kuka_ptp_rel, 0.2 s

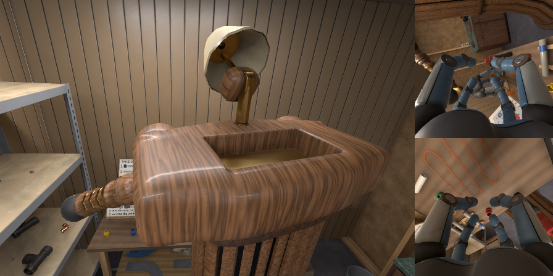R joints 30 68 -112 104 62 -77 -85, 549 -25 173, 0 -1 -100, -98 22 0, 46, tips 0 -33 179, 32 0 179, 0 32 179, -32 0 179. L joints 62 60 -106 79 132 -96 -76, 495 218 288, -59 -75 -29, -33 55 -77, 55, tips 0 37 179, 38 0 179, 0 -37 179, -37 0 179. Torso joints 632. Base. Camera -453 298 1127, 86 -33 -39, -33 -94 5

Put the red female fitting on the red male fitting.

R: PTP_REL {A1 -3.42, A2 -0.04, A3 -1.64, A4 0.09, A5 -0.57, A6 0.99, A7 -6.88}
R: GRIP(45.9)
L: GRIP(55.4)
